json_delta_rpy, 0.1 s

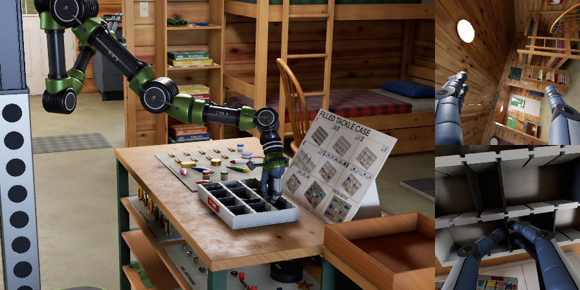R 589 -610 35, 1 10 -99, 3 99 10, 2, tips 0 -9 145, 12 9 147, -12 10 146. L 410 586 433, 64 71 29, 19 22 -96, 126, tips 0 75 145, 12 -74 147, -12 -74 147. Base. Camera -250 -2331 718, 35 90 -26, 93 -36 1

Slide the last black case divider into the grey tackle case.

{"right": {"position": {"x": 0.2, "y": 0.3, "z": 3.8}, "grip": 0.10, "thumb": {"thumb_x": 0.0, "thumb_y": -5.3, "thumb_z": 0.0}, "index": {"index_x": 0.0, "index_y": 5.3, "index_z": 0.0}, "middle": {"middle_x": 0.0, "middle_y": 5.3, "middle_z": 0.0}}}
